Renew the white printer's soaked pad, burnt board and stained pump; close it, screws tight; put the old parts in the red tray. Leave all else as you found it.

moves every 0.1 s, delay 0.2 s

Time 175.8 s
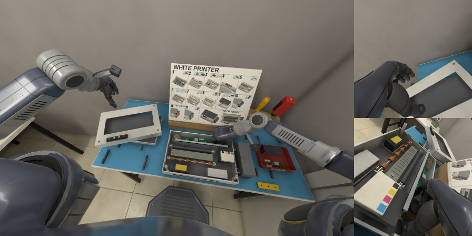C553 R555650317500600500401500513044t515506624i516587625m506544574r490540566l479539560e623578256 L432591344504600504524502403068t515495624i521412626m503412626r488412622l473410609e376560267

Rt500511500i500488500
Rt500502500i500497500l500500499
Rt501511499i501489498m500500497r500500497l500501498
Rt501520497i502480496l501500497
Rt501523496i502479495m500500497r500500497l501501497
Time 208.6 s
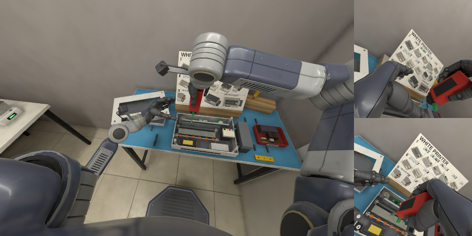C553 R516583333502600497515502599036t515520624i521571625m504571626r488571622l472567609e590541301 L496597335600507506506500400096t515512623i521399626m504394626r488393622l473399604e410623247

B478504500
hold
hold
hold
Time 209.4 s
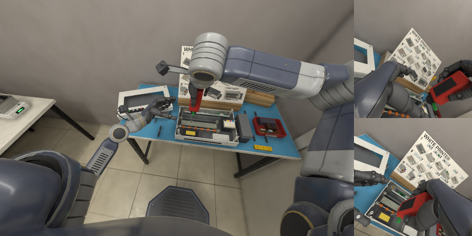C553 R516583333502600497515503599036t515520624i521571625m504571626r488571622l472567609e588541297 L496597335600507505505500400096t515512623i521399626m504394626r488393622l473399604e409623242

hold
hold
Rt499528492i500484496m500490496
L505499498e500500504
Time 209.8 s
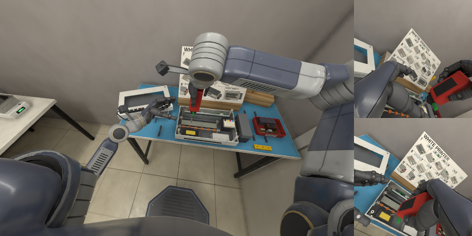C553 R516583333502600497515503599036t515520624i521571625m504571626r488571622l472567609e589541297 L496597335600507506506500400096t515512623i521399626m504394626r488393622l473399604e409623243

L524500499500502500500e504504517
L542501500500503500500e522514524
L543502501
L534502502
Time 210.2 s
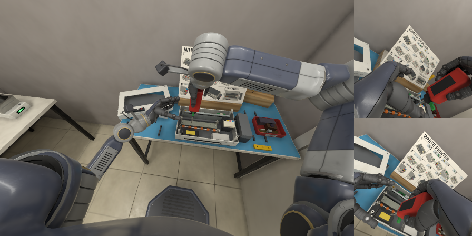C553 R516583333502600497515502599036t515520624i521571625m504571625r488571622l472567609e589541298 L503597335600507503503500400096t515512623i521399626m504394626r488393622l473399604e410623246

L518501504
L506500506
L501499507
L500499507
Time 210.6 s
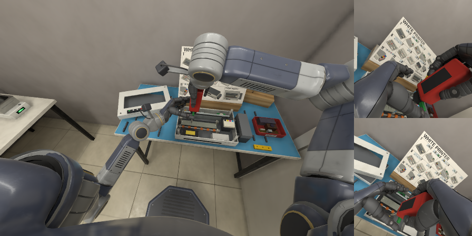C553 R516583333502600497515503599036t515520624i521571625m504571625r488571622l472567609e588541297 L515598337600507503503500400096t515512623i521399626m504394626r488393622l473399604e423630251

L501499508e506502507
L501500507e508503506
L501500503t500496502e505502503
Le501500501
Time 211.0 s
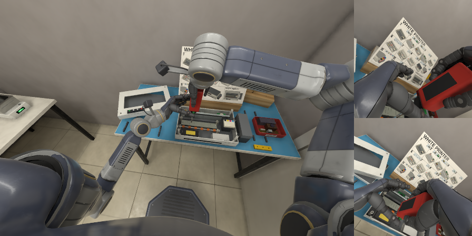C553 R516583333502600497515502599036t515520624i521571625m504572625r488572622l472567609e589540297 L515598341600507503503500400096t515514622i521399626m504394626r488393622l473399604e426631254

Lt500495502
Lt500494502
R500494499 L499500497t500494503i500502500m500505500r500505500l499505503
R501478505 L498500488t500495502i500509500m500512500r500512500l500510505
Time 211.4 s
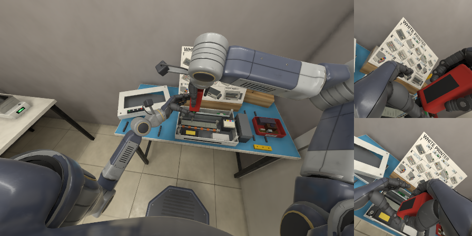C553 R516583333502600498515502599036t514520624i521571625m504572625r488572622l472567609e589540297 L515598341600507503503500400096t515515622i521399626m504394626r488393622l473399604e427631255

R502461511 L492499481l500505503
R502453513e493480496 L474496484m500511499r500510499l500504502
R501452513e490487500 L456497492500500501500t500495501i500494499m500499500r500504500l500499500
R500453514e486495505 L451501501500500505500t500484503i500500501m500501500r500503500l500501500
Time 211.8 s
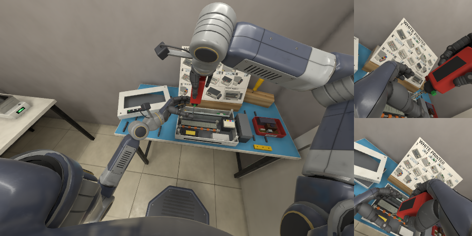C553 R517572336502600497515503599036t514520624i521571625m504572625r488572622l472567609e587537297 L512598337600507503503500400088t515510624i521408626m504405626r488404622l473406608e427632250

R501459513e484500508 L455504508499500511500t500493500i500503499m500503500r500503500l500501501
R502476507e490501505 L463508515498499519500t500491500i500502500m500505500
R502492501 L470511520497497525500i500500499
L472513522497496527500t500498499i500502500
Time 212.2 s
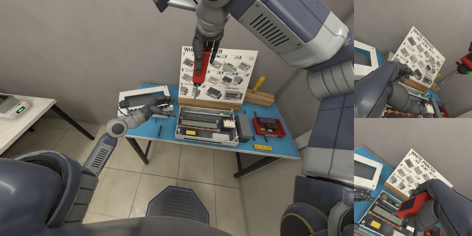C553 R517553343502600497515503599036t514520624i521571625m504572625r488572622l472567609e582534298 L492599339598519504504499400075t515499625i521409626m504408625r488409622l473409609e410624247

Rt501528492 L472513523497496527500i500501500m500501500e470468536
L472514524497496527500t500488500i500506500m500504499e474465537
L473514524497497527500t500499500i500499500m501500500e480465537
L474514524497497528500i500501500m500499500e486466536
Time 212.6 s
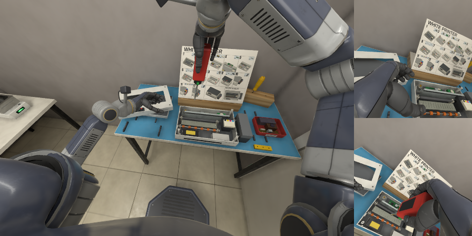C553 R517553343502600497515503599036t515520624i521571625m504572625r488572622l472567609e581534299 L479607349582557507510497401072t515497624i521409626m504411625r488410621l472408608e397612260

L475514524498496528500e491466536
L475515523498496527500e495467535
L474516523497497527500
L474516524497497528500
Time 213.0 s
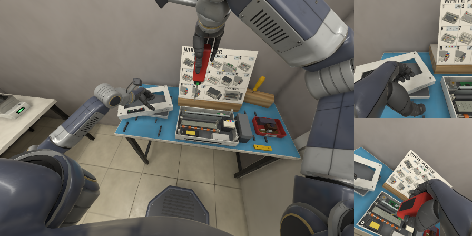C553 R517553343502600497515502599036t515520624i521571625m504572625r488572622l472567609e581534298 L466615360551585507517498401069t515495624i521410626m504411625r488410621l472408608e390597276

L476517523498496527500
L482523518498497521500
L487528511499498515500e509496514
L493520505500499508500
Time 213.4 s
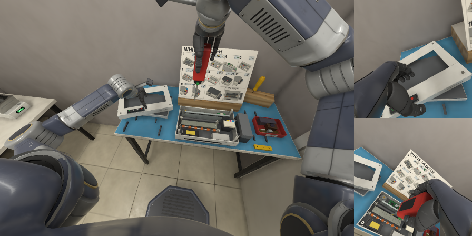C553 R517553342502600497515502599036t515520624i521571625m504572625r488572622l472567609e581533298 L453623371514599505522502402070t515495624i521410626m504411625r488410621l472408608e392585290

L499509500
hold
hold
hold
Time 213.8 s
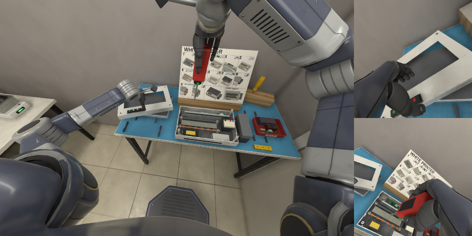C553 R517553342502600497515502599036t515520624i521571625m504572625r488572622l472567609e581533298 L450631373504600504523503403070t515495624i521410626m504411625r488410622l472408608e394584293

Rt502528492r500495498
hold
R502499498
hold
hold
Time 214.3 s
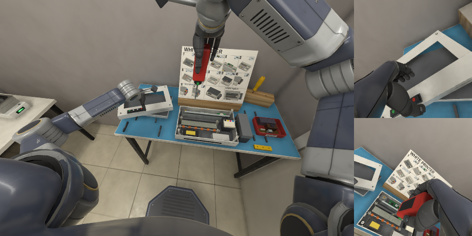C553 R517553342502600497515502599036t516520625i521571625m504571625r487571621l472567609e581534298 L450631373504600504523503403070t515495624i521410626m504411625r488410621l472408608e394585293

hold
L500504498
L500510498
L500514499
L500515499
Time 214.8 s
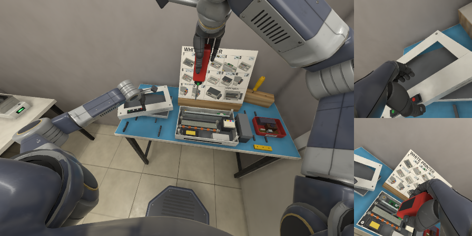C553 R518553342502600497515502599036t516520625i521571625m504571625r487571621l472567609e582534298 L450632373504600504523503403070t515495624i521410626m504411625r488410621l472408608e394585293

L500516498
L501515498e502504500
L501509499e502501502
Le502501502
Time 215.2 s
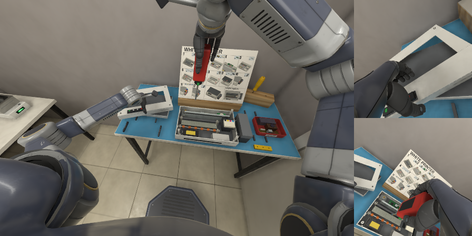C553 R518553342502600497515502599036t516520625i521571625m504571625r487571621l472567609e582534298 L450639373504600504523503403070t515495624i521410626m504411625r488410621l472408608e395589292

hold
hold
Rt500528492m500491498r501497499 Lt500492500i500507500m500508500r500509500l500511501
Lt500488500i500510500m500512500r500512500l500515501
Lt500488500i500510500m500512500r500512500l500513500
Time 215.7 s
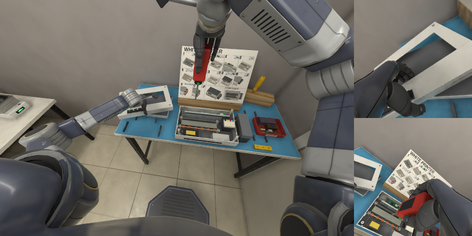C553 R518553342502600497515502599036t516520625i521571625m504571625r487571621l472567609e582534298 L450641373504600504523503403070t515495624i521410626m504411625r488410621l472408608e395589292

Lt500489500i500511500m500512500r500511500l500504500
Lt500499500i500501500m500500499r500501500
Lt500490499i500502499m500500499r500502500
Lt501481497i500505499m500500499r500502499
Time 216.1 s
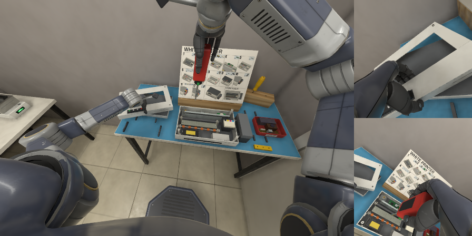C553 R518553342502600497515502599036t515520625i521571625m504572626r488571621l472567609e582534298 L450641373504600504523503403049t515486625i521421626m504423626r488421622l472423609e395589292

Lt501480497i500507499m500503500
L500498499500500500500t501479496i500511499m500507499l500503500
L500498499i500512498m500508499l500504500
hold
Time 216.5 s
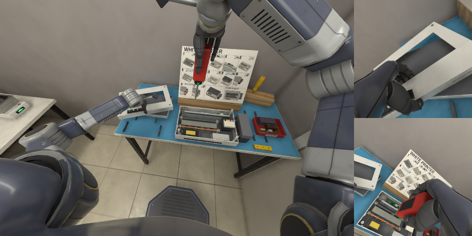C553 R518553342502600497515502599036t515520625i521571625m504572626r488571621l472567609e582534298 L450641373504600504523503403047t516483624i521421625m504422625r487420622l472422609e395589292

hold
Lm501505499l500501500
hold
hold
L501497499
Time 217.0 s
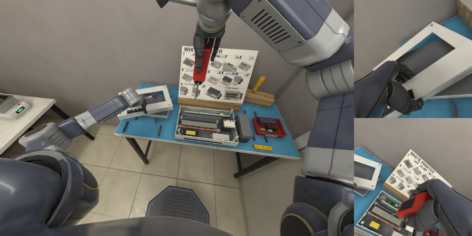C553 R518553342502600497515502599036t515520625i521571625m504572626r488571621l472567609e582534298 L450641373504600503523502403046t516484624i521422625m504424625r487421621l472425609e395589292

hold
hold
hold
L500492499
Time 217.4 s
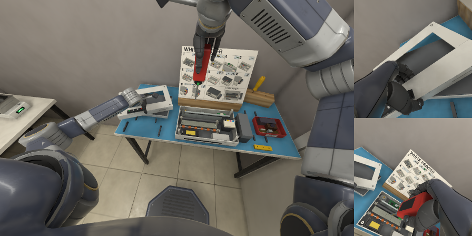C553 R518553342502600497515502599036t515520625i521571625m504572626r488571621l472567609e582534298 L450641373504600503523502403046t516484624i521422625m504424625r487421621l472425609e395589292

L501484496t499479496
L502472485
L503461473e489486494
L503456467e488483493
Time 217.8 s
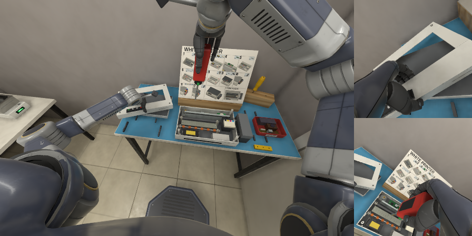C553 R518553342502600497515503599036t515520625i521571625m504572626r488571621l472567609e582534298 L450637372504600503523502403046t516484624i521422625m504424625r487421621l472425609e395588292

L505458465e490484495
Rm501490497r500497500 L510461465e495486500
L516464466501501501500e498486505
L522471468500505501500e502488509
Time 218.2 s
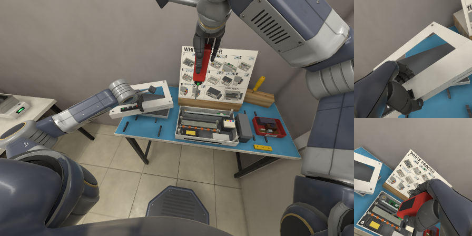C553 R518553342502600497515502599036t515520625i521571625m504572626r488571621l472567609e582534298 L452619358504600504523502403046t515484624i521422625m504424625r487421621l472425609e390582289

L527479471500510500500e504489510
L533485473500512500500
L538489474500512500500
L541492475500513500500
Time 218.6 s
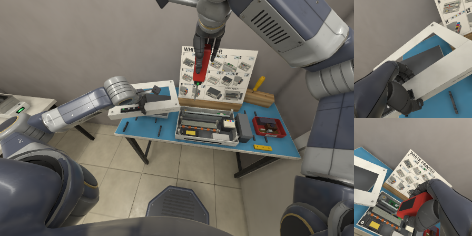C553 R518553342502600497515503599036t515520625i521571625m504572626r488572622l472567609e582534298 L462609345504600503513502401046t515484624i521422625m504424625r487421621l472425609e390577291

L542494476501513500500e521496525
L542498479501512500500e525495526
L543501482501511500500e529497527
L545506485500507500500e538500529
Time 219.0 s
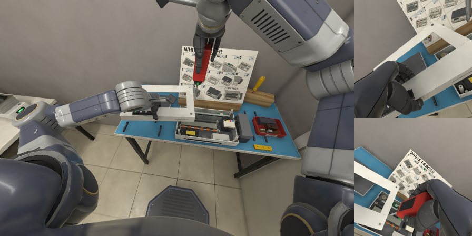C553 R518553342502600497515502599036t515520624i521571625m504572626r488572622l472567609e582534298 L479607335505600502494502400046t515484624i521422625m504424625r487421621l472425609e397575301

L547510488e546501530
L548514492e550504526
L548517495e550507520
L548518496e548507515
